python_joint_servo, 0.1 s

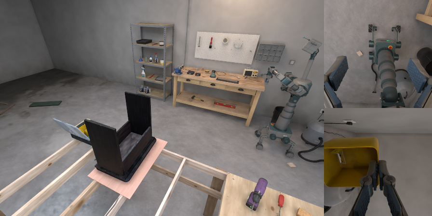R joints 9 90 -103 75 -99 68 -104, -218 -745 781, -95 -24 -18, -18 -5 98, 2. L joints 127 30 -95 97 -60 97 -112, 442 96 1153, 0 0 -100, 0 -100 0, 96. Torso joints 321. Base. Camera 968 2716 2076, 34 -78 -52, -92 -40 0
right.servo_j([0.153, 1.574, -1.798, 1.302, -1.729, 1.195, -1.824])
right.gripper.move(0.002)
left.servo_j([2.210, 0.529, -1.666, 1.699, -1.052, 1.702, -1.960])
left.gripper.move(0.096)
torso.move(0.321)
base.move(0.000, 0.000, 0.000)

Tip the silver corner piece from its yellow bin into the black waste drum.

right.servo_j([0.124, 1.465, -1.826, 1.266, -1.894, 1.314, -1.690])
right.gripper.move(0.000)
